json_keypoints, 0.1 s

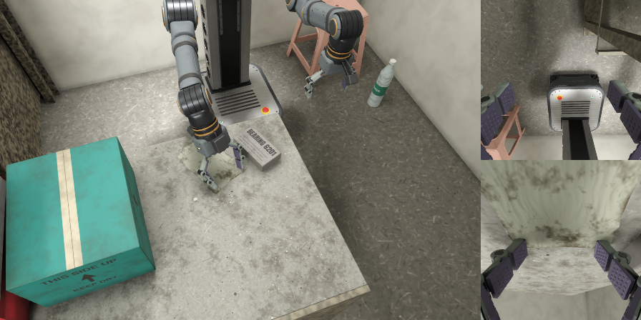R 759 -264 790, 45 19 -88, -39 92 0, 93. L 596 96 829, 0 0 -100, 0 -100 0, 106. Camera 1212 -388 1590, -52 18 -84, 32 95 1
{"right": {"points": [705.0, -286.4, 894.8, 780.5, -315.8, 789.9, 736.5, -212.1, 789.6]}, "left": {"points": [596.5, 96.0, 948.7, 596.3, 33.1, 828.6, 596.2, 159.1, 828.8]}}

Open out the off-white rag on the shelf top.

{"right": {"points": [705.2, -286.4, 912.8, 780.7, -315.6, 808.0, 737.0, -212.6, 807.6]}, "left": {"points": [597.1, 95.8, 948.3, 597.0, 32.9, 828.2, 596.9, 158.9, 828.3]}}
